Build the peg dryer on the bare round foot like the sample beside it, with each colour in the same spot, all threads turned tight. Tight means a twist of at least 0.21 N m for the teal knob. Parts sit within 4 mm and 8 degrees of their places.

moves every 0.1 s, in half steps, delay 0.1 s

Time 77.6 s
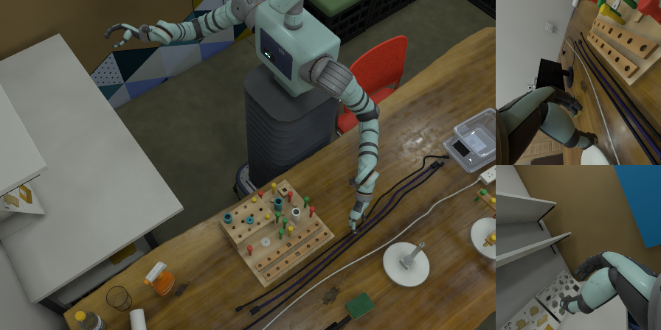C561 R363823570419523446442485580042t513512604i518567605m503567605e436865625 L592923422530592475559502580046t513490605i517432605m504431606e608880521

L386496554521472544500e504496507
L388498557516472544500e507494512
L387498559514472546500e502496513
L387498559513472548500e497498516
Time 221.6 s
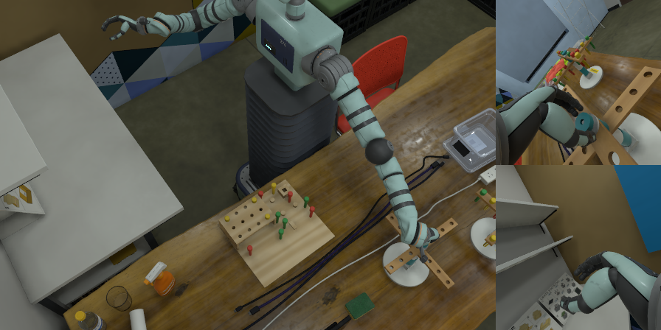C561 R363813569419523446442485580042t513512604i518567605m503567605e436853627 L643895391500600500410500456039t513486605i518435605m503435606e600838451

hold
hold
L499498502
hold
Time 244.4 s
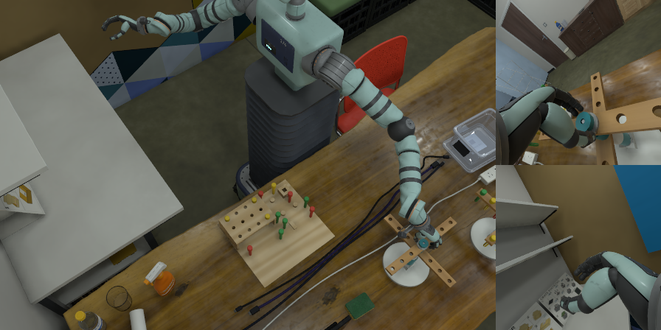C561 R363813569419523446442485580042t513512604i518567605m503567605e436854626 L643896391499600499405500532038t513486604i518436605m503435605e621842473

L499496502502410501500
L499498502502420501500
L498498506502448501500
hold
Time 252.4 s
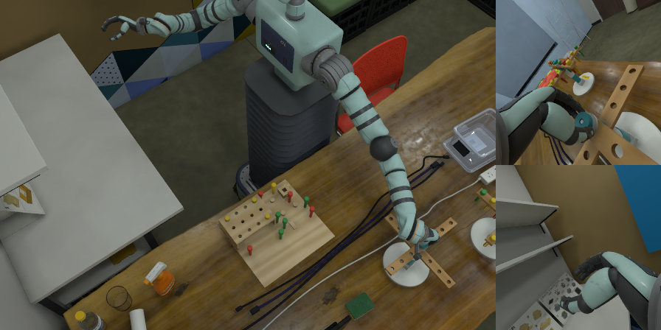C561 R363813569419523446442485580042t513512604i518567605m503567605e436853626 L643896390500600500402500479024t514480604i518443605m503443606e608843459

L500496506500604500500
L498494506499610502500t498492498i500505499m500503499
L498494506499610502500
L499496504499608502500t498493499i500504499
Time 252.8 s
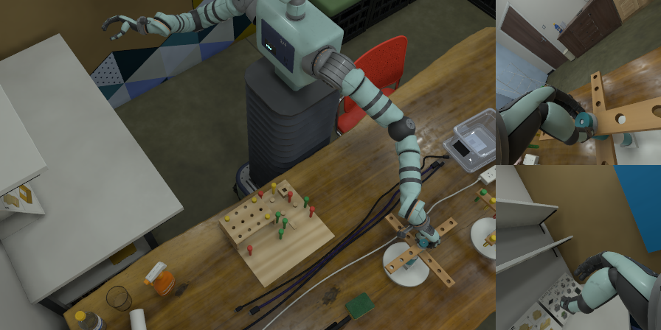C561 R363813569419522446442485580042t513512604i518567605m503567605e436854626 L643896391500600501415500552024t514480604i518444605m503443606e625840477

L499496504499606502500t498494499m501503499
L501494502499602502500
L504494501499598502500t498495499i499503499m501502499
L504494499498596499500
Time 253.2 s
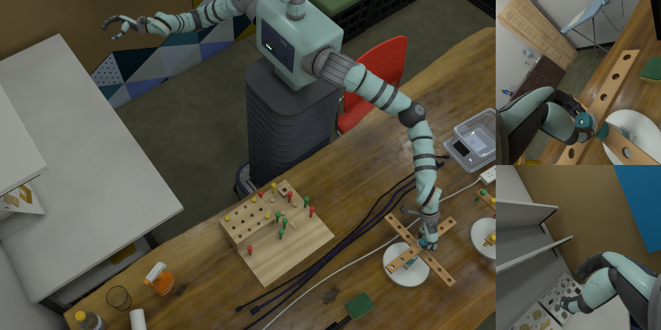C561 R363813569419522446442485580042t513512604i518567605m503567605e436854626 L643896392500600502477498597024t513480605i518444605m503443606e632833484

L502494499498596501500t498495499i500502500
L498494501498566501500i500503499
Lt499493498i500504499m500503499
L498494501500504500500
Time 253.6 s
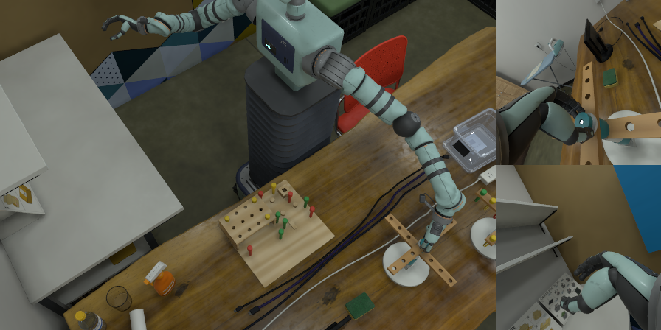C561 R363813569419523446442485580042t513512604i518567605m503567605e436854626 L643896391500600500539500592025t513480605i518443605m504443605e627837477

hold
Lt499492498i500505499m500504499
hold
L499494502498498499500t500497500i500502500m500501500
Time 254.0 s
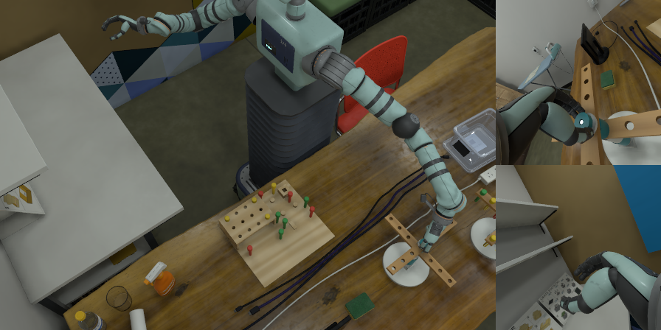C561 R363813569419522446442485580042t513512604i518567605m503567605e436854627 L643896391499600500541500591024t513480604i518443605m503443605e626837476

L499494502498494499500t500501500i500499500m500499500
L499494504500492500500t500502500i500498500m500498500
L499494504500486500500t500502500i500498500m500498500
L501496502502456499500t500502500i500497500m500498500
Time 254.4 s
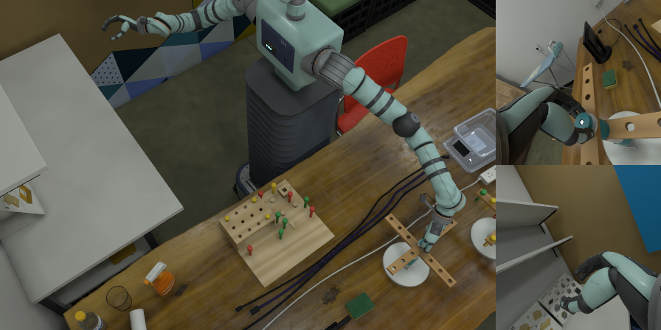C561 R363813569419523446442485580042t513512604i518567605m503567605e436854627 L643896391500600500538500593027t513481604i518442605m503441606e627838478

L501498502502424499500t500505500i500494500m500494500
L497498503500410500500t500504500i499494500e526472533
L493498502498410501500e508498517
L496496499498406499500
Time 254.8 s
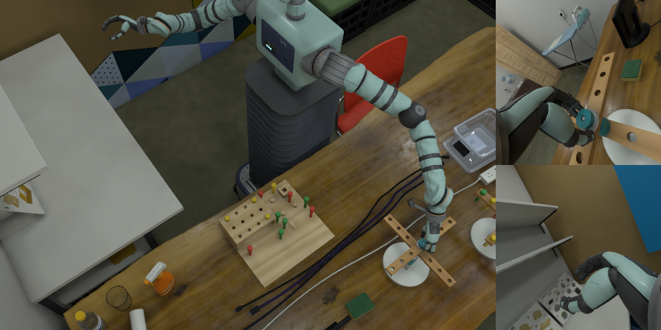C561 R363813569419522446442485580042t513512604i518567605m503567605e436854626 L643896392500600502490498600036t513485604i518437605m503436606e632833484

L501496498498400499500
L501496496498394499500
L501496498501392498500
L500496500501394498500
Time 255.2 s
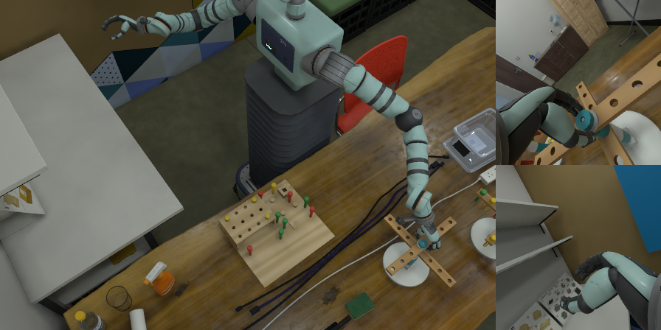C561 R363813569419522446442485580042t513512604i518567605m503567605e436854626 L643896391499600500426499567039t512486604i517435605m503435606e628837480

L500496500501394498500
L500496500502398499500
L500496500502408501500
L499498502502420501500
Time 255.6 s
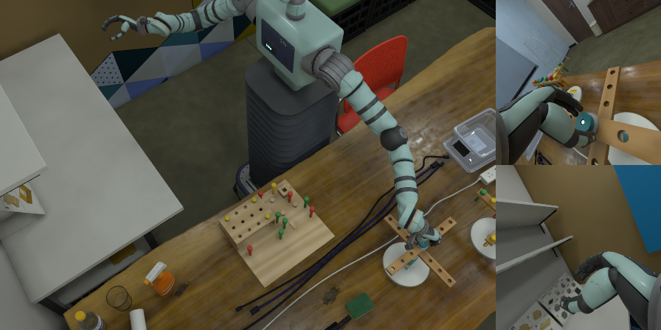C561 R363813569419523446442485580042t513512604i518567605m503567605e436853626 L643896391500600499400500495039t513486604i517435605m503435606e614843464

L496498505502446499500
hold
L498496506502496501500
hold
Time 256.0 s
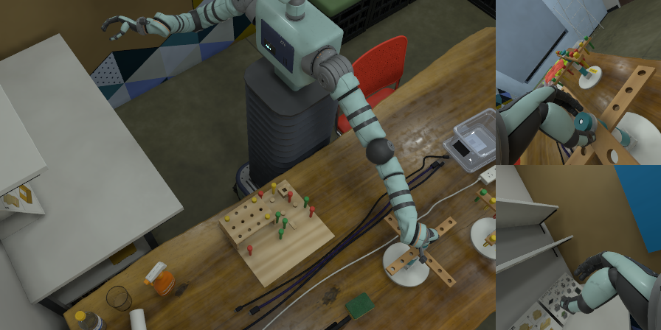C561 R363813569419523446442485580042t513512604i518567605m503567605e436853626 L643896390501600500410500456039t513486604i517435605m503435606e601837451

L501496504
hold
hold
hold
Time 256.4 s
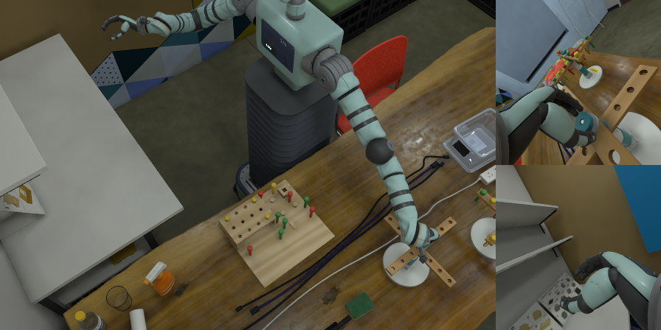C561 R363813569419523446442485580042t513512604i518567605m503567605e436853627 L643896391500600500410500456039t513486604i517435605m503435606e600837450

L499498502
hold
hold
Lt500497500i500502500m500503499
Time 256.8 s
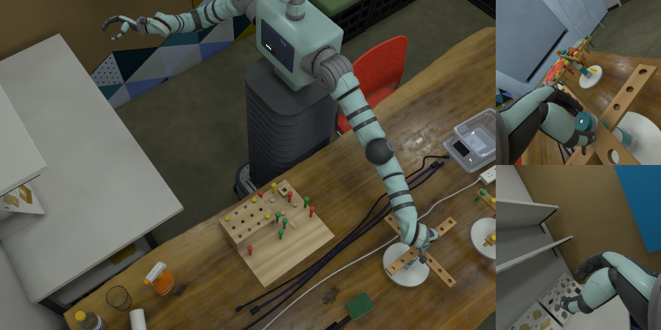C561 R363813569419523446442485580042t513512604i518567605m503567605e436853627 L643897391500600500410500456039t513486604i517435605m503435606e600837450

Lt500494500i500505500m500506499
hold
Lt500495500i500505500m500505500
L501494504t501500500i500501500m500499500
Lt500496499i500503499m500501500
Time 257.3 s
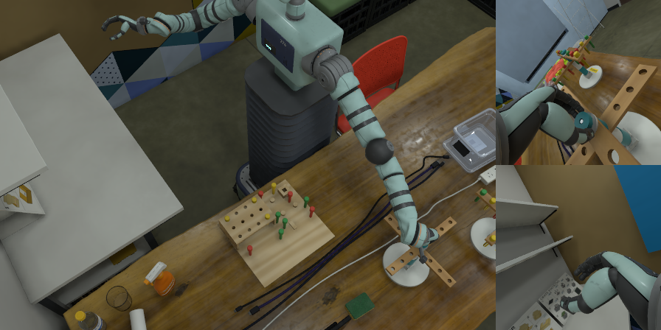C561 R363813569419523446442485580042t513512604i518567605m503567605e436853627 L643897390500600500410500456028t513481604i517440605m503441605e600837450

Lt501491498i500505499m500501499
L499496502t500495499i500503499m500501500
L499496502500502500500t500495500i500504500m500502500
L499496502500526500500t500494499i500505499
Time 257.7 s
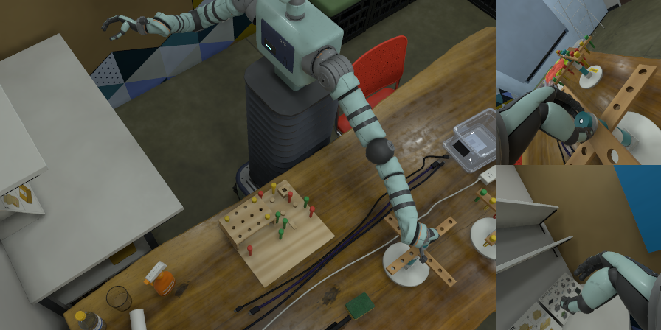C561 R363813569419523446442485580042t513512604i518567605m503567605e436853626 L643896391500600500410500456026t513479604i518441605m503441605e600837451

L499496502500558500500t500492498i500506499m500503499
L500496506499580502500t501491498
L502496509499588502500t500490498i500506499m500503499
L500494506499592502500t500489497i500507498m500504499e578486581
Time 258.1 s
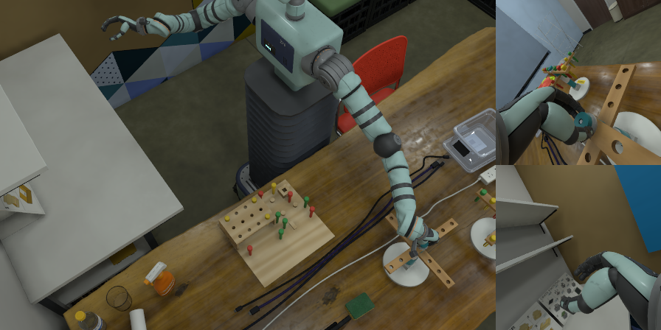C561 R363813569419523446442485580042t513512604i518567605m503567605e436854626 L643896390500600501400500492024t514479604i518442605m503442605e612843463

L500496506499594502500
L499496504499594502500t499488497i499509498m501505499
L499494504499594502500i499508498
L501494502498572499500
